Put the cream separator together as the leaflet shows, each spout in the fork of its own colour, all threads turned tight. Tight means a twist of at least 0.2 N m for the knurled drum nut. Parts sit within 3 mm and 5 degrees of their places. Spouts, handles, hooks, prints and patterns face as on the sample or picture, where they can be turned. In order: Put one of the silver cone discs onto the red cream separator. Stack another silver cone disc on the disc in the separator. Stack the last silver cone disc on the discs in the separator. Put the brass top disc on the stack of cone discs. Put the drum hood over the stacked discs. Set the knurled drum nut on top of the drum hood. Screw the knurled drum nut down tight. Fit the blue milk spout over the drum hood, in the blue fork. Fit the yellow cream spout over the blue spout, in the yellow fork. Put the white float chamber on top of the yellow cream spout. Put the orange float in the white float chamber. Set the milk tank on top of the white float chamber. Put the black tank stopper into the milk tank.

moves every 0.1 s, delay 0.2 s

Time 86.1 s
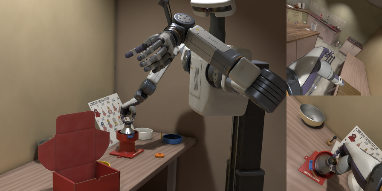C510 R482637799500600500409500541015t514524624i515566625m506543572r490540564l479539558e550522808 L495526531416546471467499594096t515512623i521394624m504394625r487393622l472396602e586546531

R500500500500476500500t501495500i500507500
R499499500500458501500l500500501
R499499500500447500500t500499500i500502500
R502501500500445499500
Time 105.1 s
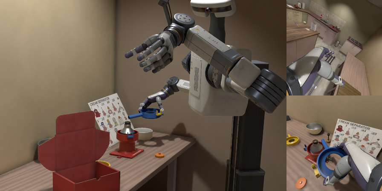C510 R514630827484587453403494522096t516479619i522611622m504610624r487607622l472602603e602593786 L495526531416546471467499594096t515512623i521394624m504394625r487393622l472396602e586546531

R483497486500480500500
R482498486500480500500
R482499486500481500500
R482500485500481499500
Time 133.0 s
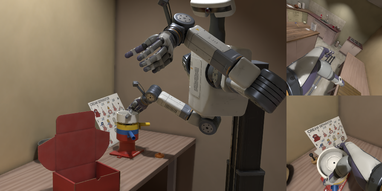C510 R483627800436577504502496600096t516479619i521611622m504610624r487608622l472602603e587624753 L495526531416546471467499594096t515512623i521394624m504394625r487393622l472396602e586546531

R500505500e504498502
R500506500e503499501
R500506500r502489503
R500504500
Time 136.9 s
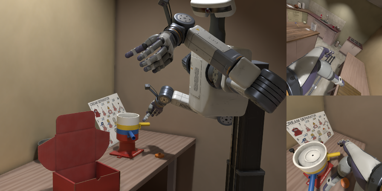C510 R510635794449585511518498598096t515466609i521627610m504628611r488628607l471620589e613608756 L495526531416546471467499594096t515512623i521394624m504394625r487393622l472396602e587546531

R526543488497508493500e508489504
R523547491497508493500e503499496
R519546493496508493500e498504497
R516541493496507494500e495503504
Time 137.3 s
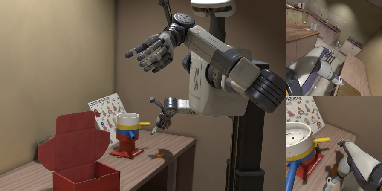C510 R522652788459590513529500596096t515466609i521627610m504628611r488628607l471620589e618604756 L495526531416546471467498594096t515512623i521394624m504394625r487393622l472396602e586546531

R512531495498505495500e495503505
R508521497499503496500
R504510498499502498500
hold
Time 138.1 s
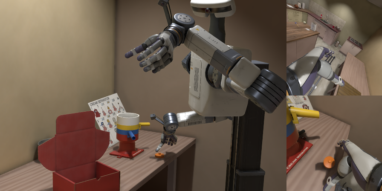C510 R530669786469594513539501592096t515466609i521627610m504628611r488628607l471620589e616606756 L495526531416546471467498594096t515512623i521394624m504394625r487393622l472396602e586546531

Rt500504504i498495505m499485505r500493503l499502498
Rt501511509i496488510m500446501r499460509l500484511
Rt500517512i496482512m501425478r501424488l505445514
Rt499517510i496483509m502438462r502425460l508423489
Rt501511506r502456456l507440459
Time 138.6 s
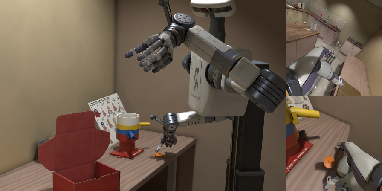C510 R530669786469594513539501592096t515473615i518620617m504590616r487601615l471611597e616606756 L495526531416546471467499594096t515512623i521394624m504394625r487393622l472396602e586546531

Rt501506502l504473461
Rm501498493l500497481
Rt499500500r500500498l501500497
R499503501t499515502i500490502m500499497r500500495l500500496
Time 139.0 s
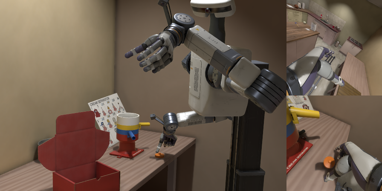C510 R530669786469594513539501592072t516488623i515606624m506544578r490540571l479539564e616606756 L495526531416546471467499594096t515512623i521394624m504394625r487393622l472396602e586546531

R498509502t499517502i500488502
R497513503i500487501
R497515503t500509500i500489500
R497514502t500502500i500496500
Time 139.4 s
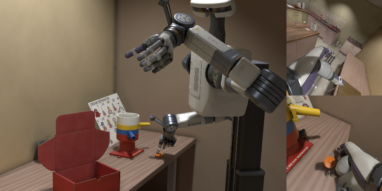C510 R529672786469594513539501592052t515502625i515595626m506543575r490540566l478539560e615606756 L495526531416546471467498594096t515512623i521394624m504394625r487393622l472396602e586546531

R499513501t500504500i500496500e495503501
R499509500i500496500
R499505500i500496500
Ri500496500
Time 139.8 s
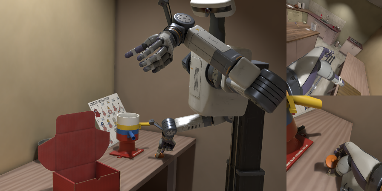C510 R528677787469594513539501592043t515507625i515587626m506543575r490540566l478539559e613608755 L495526531416546471467498594096t515512623i521394624m504394625r487393622l472396602e586546531

Rt500502500i500496500
Ri500496500
Ri500496500
Rt500502500i500495500
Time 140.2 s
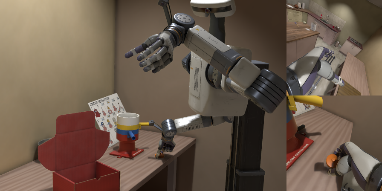C510 R528678787469594513539501592038t515510625i515582626m506543575r490540566l478539559e612609755 L495526531416546471467499594096t515512623i521394624m504394625r487393622l472396602e586546531

Rt501503500i500495500
Ri500495500
Rt500503500i500494500
Rt500499500i500499500
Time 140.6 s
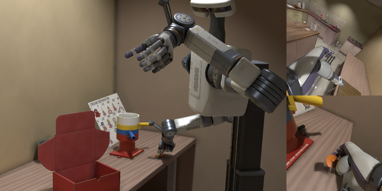C510 R528678787469594513539501592032t515512625i515576626m506543575r490540566l478539559e613609755 L495526531416546471467499594096t515512623i521394624m504394625r487393622l472396602e586546531

Rt500504499i500495499m500500499
Rt501510499i501491498m500500497r500500497l501501498
Rt501514498i501487497
Rm500500497r500500497l501501497
Rt500515498i501487498m500500497r500500497
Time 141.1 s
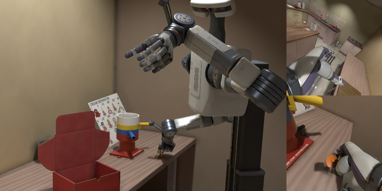C510 R528678787469594513539501592031t515513624i515574625m506543573r490540564l479539558e613609755 L495526531416546471467499594096t515512623i521394624m504394625r487393622l472396602e586546531

Rm500500497r500500497l500500498
Rm500500497r500500497l500500498
R500497500m500500497r500500497l500500498
R500490500
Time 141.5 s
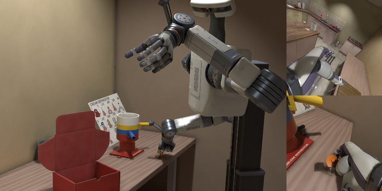C510 R528678787469594513539501592030t515514624i515574625m506543569r490540561l479540556e613609755 L495526531416546471467499594096t515512623i521394624m504394625r487393622l472396602e586546531

R500481500501499500500m500500497r500501498l500501498
R500471500501497500500e508489509
R500462500500495500500e511483514
R500453501500493500500m500501498r500501498l500501498e513479515
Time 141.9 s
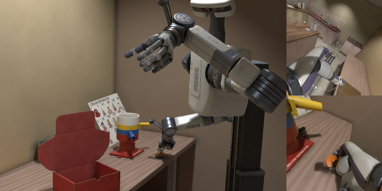C510 R528674787468594513538500592030t515514624i515574626m506543566r490540559l478540553e614608756 L495526531416546471467499594096t515512623i521394624m504394625r487393622l472396602e586546531

R499449503500493500500e511479516
R496451507500494500500e506481519
R490455514500494500500m500501499r500502499
R483461524500494500500e492499514
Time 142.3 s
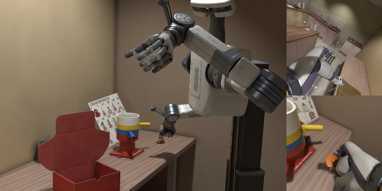C510 R528655788468594510530500595030t515514624i515574626m506544563r490541557l478542551e618600762 L495526531416546471467499594096t515512623i521394624m504394625r487393622l472396602e586546531

R480463531500495500500e486506513
R480463532500495500500e482511511
R480461528500495500500e480507517
R478459522500494500500e477501525
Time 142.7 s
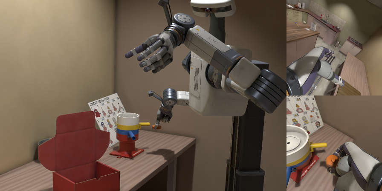C510 R522638796467594507522500597031t515514624i515574626m506545562r490543556l478542551e615598769 L495526531416546471467499594096t515512623i521394624m504394625r487393622l472396602e586546531

R472464510501492500500e473497531
R464475494501491500500e467500530
R458488483500490500500e463500529
R455498481500489501500e462494530
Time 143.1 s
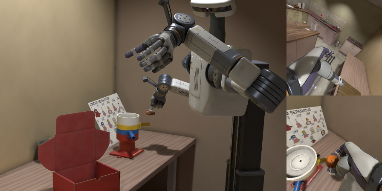C510 R510621804466594504511500599031t515514624i515574626m506545562r490543556l478542551e602599781 L495526531416546471467499594096t515512623i521394624m504394625r487393622l472396602e586546531

R456504488500490500500e464493527
R457504500500492500500e464495521
R464505507500495500500e471497514
R477509507500497501500e484499507
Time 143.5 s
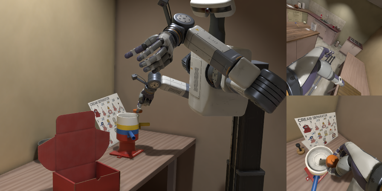C510 R492620797466594499497500600031t515514624i515574626m506545562r490543556l478542551e586597792 L495526531416546471467498594096t515512623i521394624m504394625r487393622l472396602e586546531

R490510503
R498506501
hold
hold
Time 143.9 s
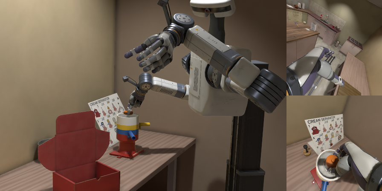C510 R483623800466594498493500600031t515514624i515574626m506545562r490543556l478542551e581597793 L495526531416546471467499594096t515512623i521394624m504394625r487393622l472396602e586546531

R500500500
hold
R501504501500499501500
R501508502501499502500
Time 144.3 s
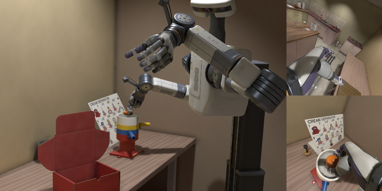C510 R483623800466594498493500600031t515514624i515574626m506545562r490543556l478542551e581597793 L495526531416546471467499594096t515512623i521394624m504394625r487393622l472396602e586546531

R501512502501500502500
R501514501t501511499i501489498
R500513500t500504500i500496500
R500510500t500499500i500501500
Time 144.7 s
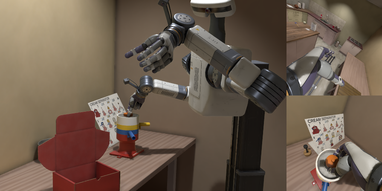C510 R484626800464593498493499600031t515514624i515574626m506545562r490543556l478542551e583598792 L495526531416546471467498594096t515512623i521394624m504394625r487393622l472396602e586546531

R500505500t500497500i500503500
Rt500495500i500505500
Rt500491500i500513500m500499505r500499502l500499501
Rt500495500i500510500m500499506r500498506l501498505
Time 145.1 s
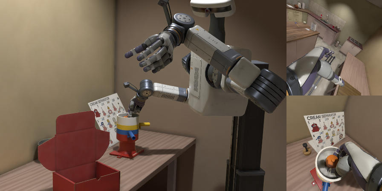C510 R484630800463593498493499600034t515512624i515576626m506545562r490543556l478542551e584599790 L495526531416546471467499594096t515512623i521394624m504394625r487393622l472396602e586546531

Rt500499500m500500506r500499504l500498504
Ri500500499m500500506r500499507l501499506
Rm500500505
Rm500499504r500499505l501499504
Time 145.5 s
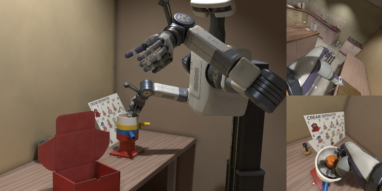C510 R484630800463593498493499600045t515506624i515587626m506544568r490541560l478540555e585599790 L495526531416546471467499594096t515512623i521394624m504394625r487393622l472396602e586546531

Rl500500502
R500497500l500500501
R502489500m500500501e501496503
R503478499501500501500e499493505
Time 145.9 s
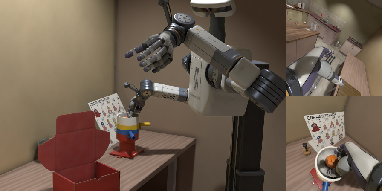C510 R484630800463593498493499600043t515507624i515586625m506543574r491540566l479539559e585599791 L495526531416546471467499594096t515512623i521394624m504394625r487393622l472396602e586546531

R501467498e495492508
R490468494500497499500t500504500i500493501e482492513
R470477488500494498500e463490519
R454489484500492498500t500504500e451487521
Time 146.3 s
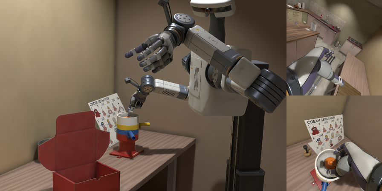C510 R484620800463593499493498600043t515507624i515586625m506543574r490540566l479539559e582596794 L495526531416546471467499594096t515512623i521394624m504394625r487393622l472396602e586546531

R447496483500491498500t500504500e447485518
R446500482500490498500e448485513
R448503482500490499500t500499500i500499500e450487507
R449507482500490499500t501503500i501495499m500500499r500500499
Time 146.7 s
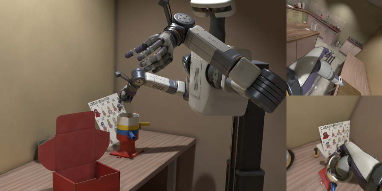C510 R466616793466594495481498598034t515512624i515579626m506543574r490540566l479539559e560590801 L495526531416546471467499594096t515512623i521394624m504394625r487393622l472396602e586546531

R449511482500490499500t500502500i500500499m501500500r499500500
R449515482500490499500i500501500m501500500
R449517482500490499500m500500501
R449519481500490499500m499500500
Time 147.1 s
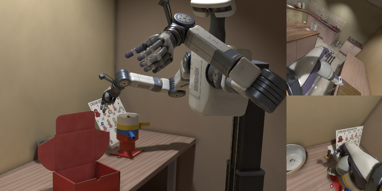C510 R445619785469595491467498594031t515514624i515577625m507543574r490540566l479539559e541590798 L495526531416546471467499594096t515512623i521394624m504394625r487393622l472396602e586546531

R450520481500490499500
R451523481500490499500
R452526482500490499500
R453529482500490499500
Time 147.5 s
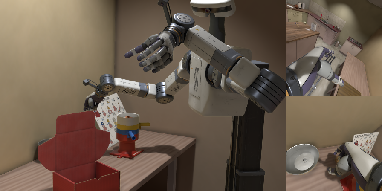C510 R427626778473595488456499590032t515514624i515579626m506543574r490540566l479539560e528595790 L495526531416546471467499594096t515512623i521394624m504394625r487393622l472396602e586546531

R455532482501490499500
R458533483501491499500e467501469
R461533484501491499500
R467528487501492500500
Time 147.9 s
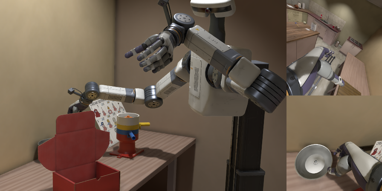C510 R408637771477596485444500583032t515514624i515579626m506543574r490540566l479539560e514598777 L495526531416546471467499594096t515512623i521394624m504394625r487393622l472396602e586546531

R477522489500494500500
R487513493500497500500
R495507496
hold
